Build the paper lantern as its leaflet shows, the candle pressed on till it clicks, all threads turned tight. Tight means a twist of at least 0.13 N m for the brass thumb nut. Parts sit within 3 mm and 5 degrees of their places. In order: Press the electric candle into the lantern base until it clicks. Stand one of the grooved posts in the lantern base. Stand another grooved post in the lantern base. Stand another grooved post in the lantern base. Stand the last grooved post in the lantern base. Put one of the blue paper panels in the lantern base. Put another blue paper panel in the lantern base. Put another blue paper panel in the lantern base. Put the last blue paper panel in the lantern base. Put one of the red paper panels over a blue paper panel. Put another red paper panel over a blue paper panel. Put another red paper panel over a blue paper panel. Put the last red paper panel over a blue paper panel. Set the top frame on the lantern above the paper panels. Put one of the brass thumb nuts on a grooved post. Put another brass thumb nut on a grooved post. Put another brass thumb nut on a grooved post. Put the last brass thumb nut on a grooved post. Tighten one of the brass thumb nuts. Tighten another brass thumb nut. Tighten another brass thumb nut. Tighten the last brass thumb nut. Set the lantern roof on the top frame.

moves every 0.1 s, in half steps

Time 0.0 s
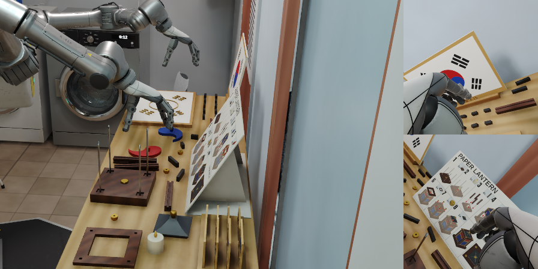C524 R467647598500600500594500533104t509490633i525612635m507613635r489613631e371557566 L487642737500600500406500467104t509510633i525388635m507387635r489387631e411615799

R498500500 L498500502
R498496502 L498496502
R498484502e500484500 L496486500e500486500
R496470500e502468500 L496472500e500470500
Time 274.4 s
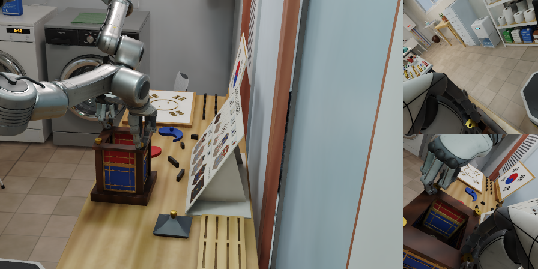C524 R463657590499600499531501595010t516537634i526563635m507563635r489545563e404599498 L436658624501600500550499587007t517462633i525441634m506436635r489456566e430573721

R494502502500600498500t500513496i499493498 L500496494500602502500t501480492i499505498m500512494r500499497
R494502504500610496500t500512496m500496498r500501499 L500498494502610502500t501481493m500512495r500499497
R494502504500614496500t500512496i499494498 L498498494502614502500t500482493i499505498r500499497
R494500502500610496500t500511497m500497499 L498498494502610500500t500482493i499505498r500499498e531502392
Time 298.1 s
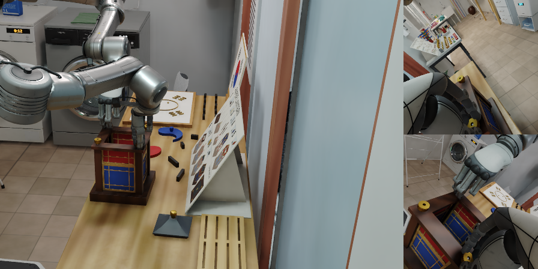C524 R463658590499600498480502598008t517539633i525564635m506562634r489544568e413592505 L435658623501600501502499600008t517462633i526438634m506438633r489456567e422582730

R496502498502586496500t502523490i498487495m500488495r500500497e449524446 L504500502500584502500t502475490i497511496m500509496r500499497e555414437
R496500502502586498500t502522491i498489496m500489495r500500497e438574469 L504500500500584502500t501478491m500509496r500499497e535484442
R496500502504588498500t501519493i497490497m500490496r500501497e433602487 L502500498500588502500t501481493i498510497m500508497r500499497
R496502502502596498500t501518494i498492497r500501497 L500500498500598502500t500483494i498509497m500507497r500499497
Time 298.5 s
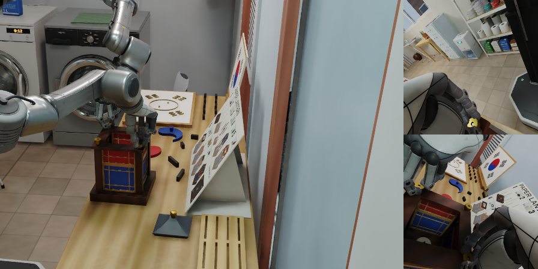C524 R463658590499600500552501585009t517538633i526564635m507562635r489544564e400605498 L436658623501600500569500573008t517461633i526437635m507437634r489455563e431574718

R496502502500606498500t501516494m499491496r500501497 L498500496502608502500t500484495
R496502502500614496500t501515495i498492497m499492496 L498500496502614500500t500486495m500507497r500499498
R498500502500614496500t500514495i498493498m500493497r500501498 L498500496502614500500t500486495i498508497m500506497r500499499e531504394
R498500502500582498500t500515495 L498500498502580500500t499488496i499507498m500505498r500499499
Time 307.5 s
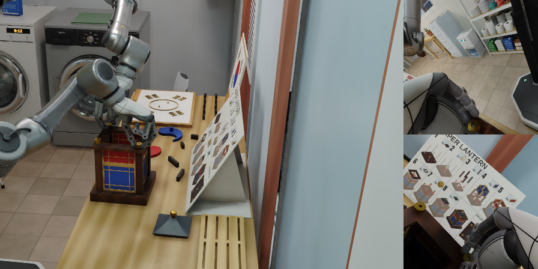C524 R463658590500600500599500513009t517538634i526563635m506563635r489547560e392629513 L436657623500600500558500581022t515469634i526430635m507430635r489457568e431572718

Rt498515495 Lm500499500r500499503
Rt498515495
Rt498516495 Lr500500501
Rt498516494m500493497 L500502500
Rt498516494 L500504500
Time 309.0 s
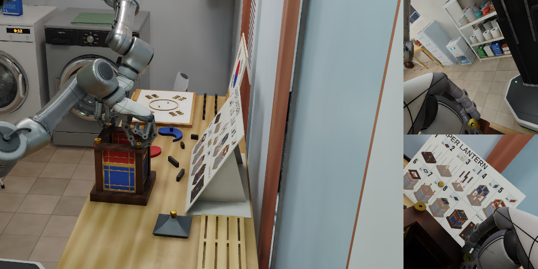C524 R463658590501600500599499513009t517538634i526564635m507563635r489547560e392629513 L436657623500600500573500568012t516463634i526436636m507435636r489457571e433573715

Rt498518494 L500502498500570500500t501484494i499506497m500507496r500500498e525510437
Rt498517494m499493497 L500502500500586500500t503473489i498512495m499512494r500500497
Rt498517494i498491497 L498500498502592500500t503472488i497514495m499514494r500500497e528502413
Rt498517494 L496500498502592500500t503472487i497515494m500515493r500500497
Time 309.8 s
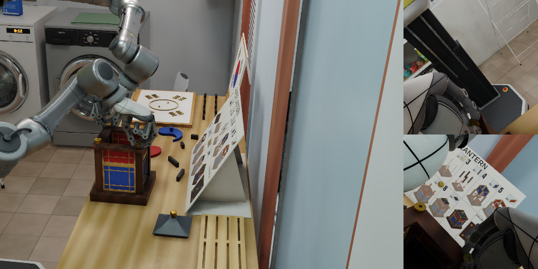C524 R463658590500600500599500513009t516538634i526563635m507563635r489547560e393629513 L437658623500600500600500492008t517461633i525437635m505437634r489456564e440575694

Rt498514495i499493497m500494497 Lt501481492i498510496m501508496
R498500500500500500500t499506498i499497499m500498499 Lt500492498i499504499m500504499r500501500
R498500498t500499500i499500500m500501500 L496500500t500499500i500499500m499500500r500501502
Ri499501500 Lt500499500m499500500
R498500498500498500500t500499500m500501500 L498500500500498500500t500500499i500499500m499499500
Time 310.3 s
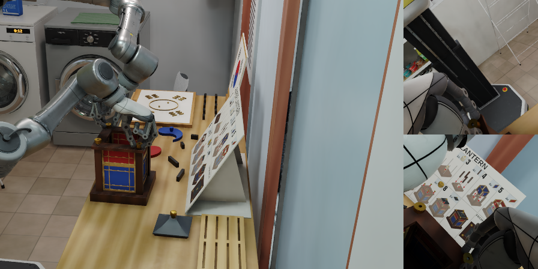C524 R463658590500600500599500513013t516536634i526565636m507564635r489547560e392629513 L436658623500600500600500492012t516463634i525435635m505436635r489457565e440575693

R498498500500496500500i500500499 L498498500500494500500i500499500
R498494500500492500500t500498500i500501500m500502500 L498494500500488500500t500501499i500498500m500498499
R498494500500476500500t499495500i500504500m500505500r500499502 L498496500500470500500t500503500i500496500m500496499
R498498500500458500500i500505500m500505500r500497506 L498500500500448500500i500497500e490496543
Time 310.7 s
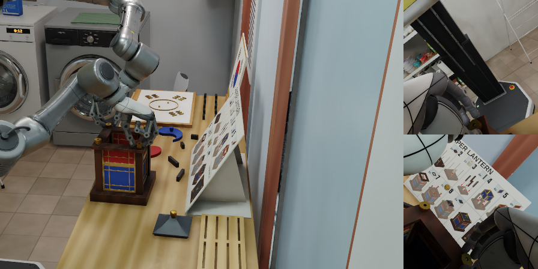C524 R463657590500600500596500527019t516533634i526569635m507568635r489546561e393627510 L436657623500600500600500510017t516465633i525432635m505432634r489457565e439575696

R498502500500440500500m500504500r500497507 L498502502500426500500t499503500m500498500r500500501
R498502500500428500500i500501500r500498507 L498502502500412500500t500503501m501499501r500500504e476488581
R498504500500424500500r500499505 L498504504498406498500i500499500m502499501r500500505
R500504498502424502500r500500504 L498506502498404498500i500499501r500500504
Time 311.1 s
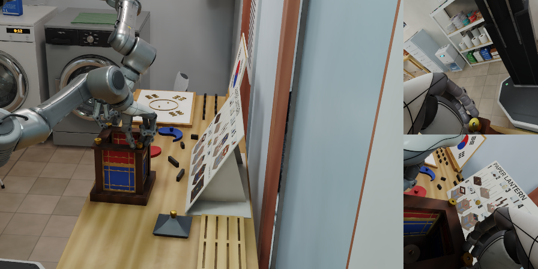C524 R463658590501600499569501572024t515531634i526571635m507570635r489543570e395616500 L437657623500600501572499569022t515469634i525431635m506430635r489457569e434573711

R500502498504450502500 L496504502496436500500i500499501m501499501r500500503
L496502500496474500500t500501500
R500500498502496500500 L496502500
hold
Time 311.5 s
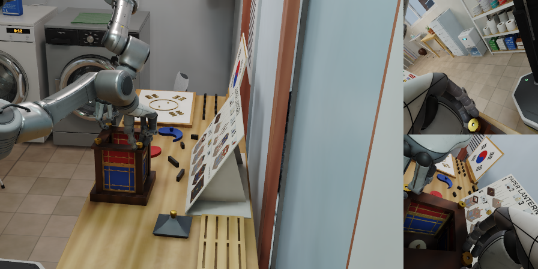C524 R463658590500600500557500582024t515531634i526571635m507570635r489544571e397610498 L436658623500600500557500582024t515469634i525430636m507429636r489457571e431572718

hold
hold
hold
R498502502t500501500i500498500m500498500 L498502500t500498501i500504500m500503500
Rt501504500i500496500m500496500 L498504500500502500500t501494501i500506500m500506500
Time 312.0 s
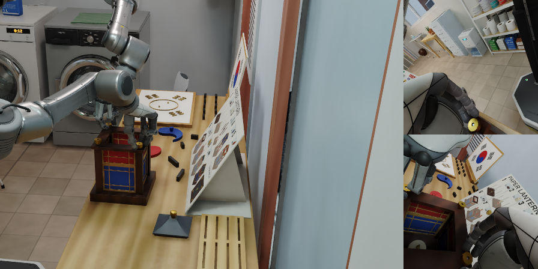C524 R463658590500600500557500582023t515531634i526570635m507570635r489544571e398610498 L436658623500600500557500582023t515469634i525431636m507430636r489457571e431572718

R498502502498502500500i500495500m500496500 Lt501495500i500506500
Ri500495500m500496500 Lt501494500i500506500m500506500
Rt500503500i500495500m500496500 Lt501495499i500503499m500502499
Ri500499500m500496501 Lt501484495i499508497m500506497r500500498
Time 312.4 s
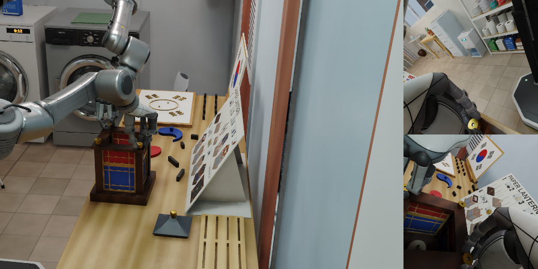C524 R463658590500600500557500582015t516535634i526566636m507566635r489544571e398610498 L436658623500600500557500582012t516464635i526436636m507436636r489457571e431572718

R498502500t500503501i500501500m500496501 L498502500500502500500t503475490i498512495m499511494r500500497
R498502500500502500500t500505499i499495499m500498499 Lt502479492i498511496m500510495r500500497e504494494
Rt502520493i498487496m500492495r500500497 Lt502480492r500500497
R498502500500504500500t503528487i497484494m499488492 L498500498500504500500t502480492m500509496r500500497
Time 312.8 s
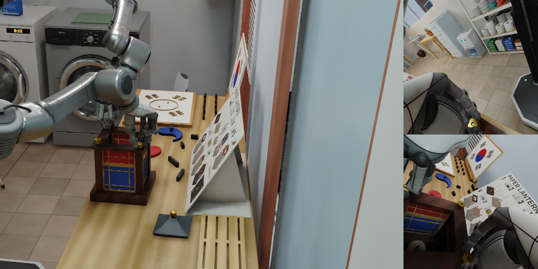C524 R463658590500600500558500581010t516537634i526564636m507562635r489544571e398610498 L436658623500600500558500581008t517462634i526437635m507437635r489457568e432571718

R498502500500516500500t502519492i498489496m499492495r500500497 L498500500500516500500t502480492r500500497
R498500500500532500500t502521492i498488496m499490496r500500497 L498500500500532500500t502480492r500499497
R498500500500546498500t503527489i497485495m500488495r500500497 L498500498500546500500t502480492r500499497
R496502502500554498500t503532486i496482493m500485493r500500497 L498500498500554500500t501480492r500499497
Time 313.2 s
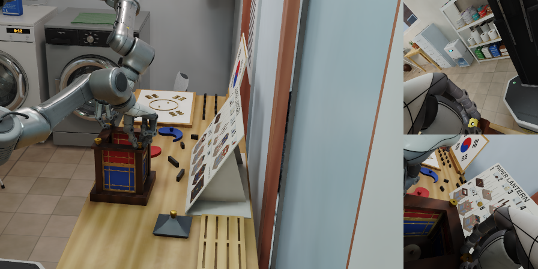C524 R463658590500600500575500567008t516537634i527563636m506560634r489544566e395616500 L436658623500600500575501566008t517462634i526437635m506438634r489456564e434574713

R496502502500558500500t504534484i495481492r500501497 L496500500502558498500t502479492i497512495m500508496r500499497e520504449
R496502504500560500500t503531487i495482493m499492496r500501497 L496500500502560498500t502479492
R496502506498560498500t503528488i495483493m499494497r500501497 L496502500502560500500t502479492m500505497r500499498
R496502506498556498500t502525490i496485494m499496498r500501497 L498502500500556500500t502478492i498515495m500503499r500498499e515502447
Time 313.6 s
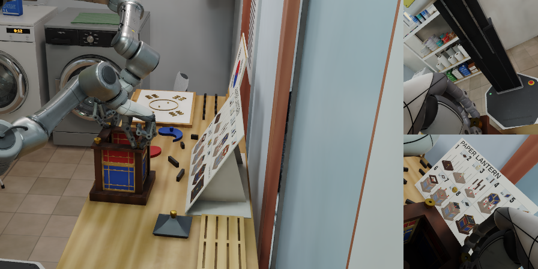C524 R463658590500600501596500528007t516537634i527564636m507557633r489545562e392627509 L436658623500600500596500528008t517462634i525435636m506441633r489455561e438575702

R498502504498536500500t502523491i497486494m500498499 L498500502500534500500t502478491i498516494m500502499
Rt502520492i497487495m500498499r500501499 L498502502502512500500t502477491
Rt502519493m500498499 Lt501479492
Rt502519493i496489496 Lt501479492m500501499
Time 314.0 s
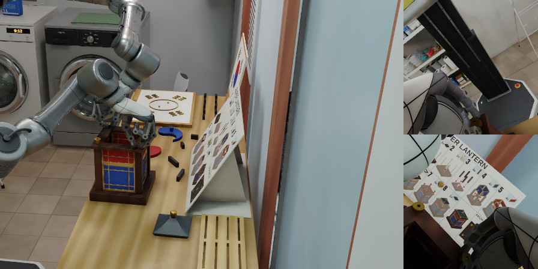C524 R463658590500600500599500513008t516537634i527563635m507559634r489546560e393630513 L436658622499600500599501513007t517461634i526434636m506441633r489453560e439575698

Rt501516495i497491497 Lt501484495i497512496
R498500504t500505499i499497499m500499500 L496500504t500495499i499504499m500501500
R494500506t500499500i501500500m501500500 L494500506t500501500i500499500m501500500
R494500506500498500500m500501500 L496500506500498498500m500499500
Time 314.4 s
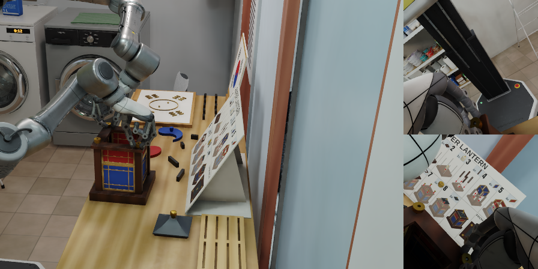C524 R462658591500600500599500513010t516535634i527563636m507560634r489546560e393630514 L436658623500600500599500513010t516463634i526434636m506441634r489453560e439575698

R496500504i500501500 Li500499500
R498498502500494500500t500500499i500501500m500501500 L498498502500492500500t500500499i500499500m500499500
R498496502500484500500t500498500i500504500m500503500 L498496502500484500500t500502500i500497500m500497500
R498496500500464500500t499495500i500507500m500508500r500499503 L498496502500466500500t499505499i500495499m500492500r500502503
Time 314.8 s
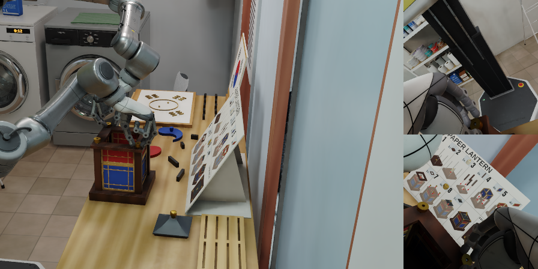C524 R462657591500600500597500523015t516533634i528566636m507563634r489546561e393628512 L436657623500600500597500523015t516465634i526431636m506437634r489453560e438575701

R498498500500446500500t499495500i499506499m500510500r500499506 L498500502500446500500t499506500i499497499m500490500r500503507e486492547
R498500498500436500500t500497500m500507501r500499506 L498502502500436500500t499504500m500493501r500503507
R498502498500432500500t500500501i499501500m500502501r500499506 L498500502500430500500m500498501r500501506
R498504498502430500500t500501501r500499505 L498504502498430498500i500501500r500500504
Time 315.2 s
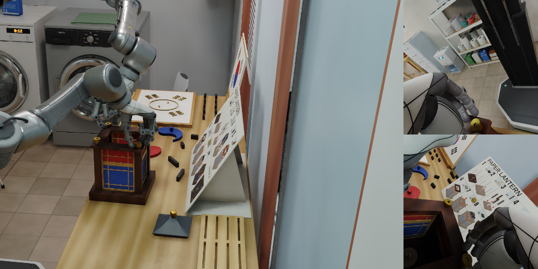C524 R462657591500600499575501566025t515530634i526571635m507571635r489544568e395619502 L436657624500600501575499566025t515470634i526429635m506429635r489456568e434573712

R500504498502436502500t500501500r500499504 L496508502498436498500r500500503e478486551
R500502498502460502500 L496506500498458500500
R500502498502486500500i499500500 Lm501500501r500500501
hold
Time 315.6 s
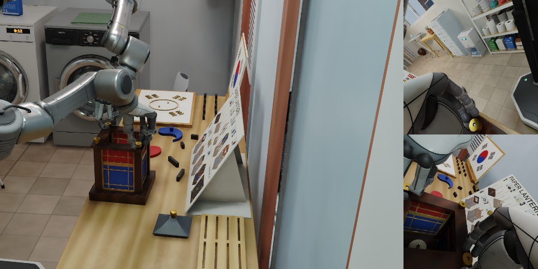C524 R462658591500600500557500582024t515531634i526571635m507571635r489544571e398610498 L436658623500600501557500582024t515470634i526429635m507430635r489456571e432571718

R498500500
hold
hold
R498502502
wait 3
Rt500503500i500496500m500497500 L496500502t500498501i500502501m500504500
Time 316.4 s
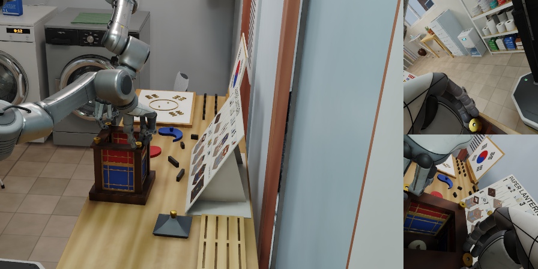C524 R462658591500600500557500582024t515531634i525571635m507571635r489544571e398611498 L436658623500600500557500582024t515470634i526429635m507430636r489456571e431571718

Rt501505500i500495500m500495500 L496502504t501495501i500506501m500506500
R496502502i500495500 L498502504t501492501i500505500m500506500
Rt501504500i500495500m500495500 Lt501495500i500507500m500506500
R498502500500502500500t500499500i500495500m500495500 L498502500500502500500t501494500
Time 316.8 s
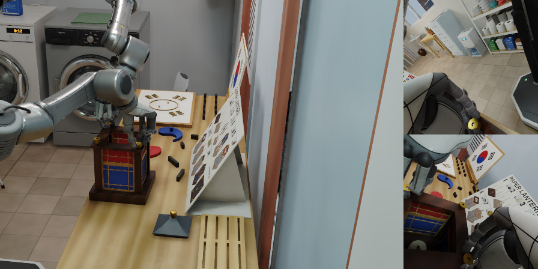C524 R462658591500600500557500582015t516534634i525566636m507565635r489544571e398611498 L436658624500600500557500582013t516464635i526435636m507435636r489456571e431571719

Ri500495500m500495500 Lt501491497i499506498m499505498r500500499
R498502500t501508497i499496498m500497498 Lt502484494i498507497m499507496r500500497
Rt501510498i499496498r500500498 Lt501486494
R498502500500502500500t501512498i499495498m500496498r500500497 L498502500500502500500t501489496i499505498m500505497r500500497
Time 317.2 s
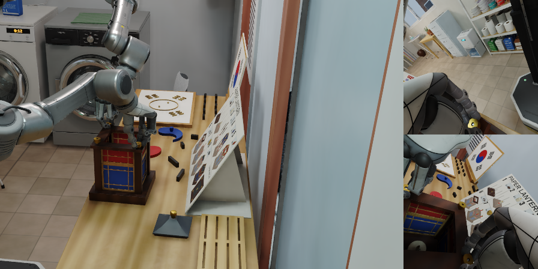C524 R462658591500600500558500582012t516535634i525563635m507563635r489544571e397611499 L436658624500600500558500582010t516462634i526437636m507437635r489456569e431571719

R498500500500504500500t501511497r500500497 L498500500500504500500t501487496i499506498m500506497r500500497
R498500500500516500500t501512497i499493498m499494498r500500497 L498500500500516500500t501483494i499508497m500507496r500500497
R498502502500532500500t501513496i499492497m499493497r500501498 L498500500500532500500t501482494m499508497r500499497
R498502502500546500500t501514496r500501498 L498500500500546500500t501483494r500499497
